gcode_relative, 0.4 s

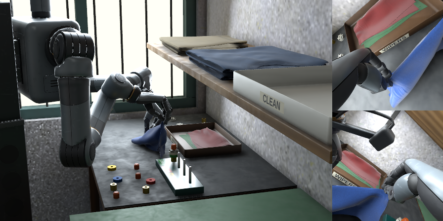R 440 -78 137, 35 -11 -93, 89 -27 37, 0, tips 17 50 119, 24 54 125, 6 53 124, -13 48 121. L 462 70 46, -39 6 -92, -91 15 39, 0, tips 14 -41 123, 24 -50 125, 6 -46 123, -13 -48 121. Base. Camera -443 -1588 633, 49 83 -26, 86 -51 -1

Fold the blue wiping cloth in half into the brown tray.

T2 G91 G1 X5.0 Y7.2 Z19.3 A-1.2 B-5.4 C-1.9 S0.0
